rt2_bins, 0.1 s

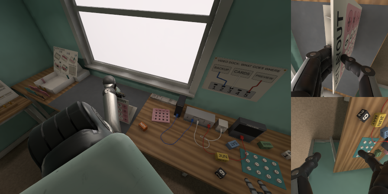R 465 -223 996, 35 -8 -93, 74 64 22, 85, tips 0 -52 145, 23 102 129, 0 50 147, -23 102 129. L 342 701 999, 16 22 -96, -88 -40 -25, 0, tips 0 11 145, 23 -6 146, 0 -7 146, -23 -8 147. Base. Head 50 44. Camera 106 65 1650, 46 55 -70, 77 -64 0

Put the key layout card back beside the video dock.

0 128 128 128 128 128 128 83 128 128 128 128 128 128 128 128 128 128 128 128 127 127 134 131 126 130 255 128 128 128 128 128 128 128 128 128 128 128 128 128 128 128 128 128
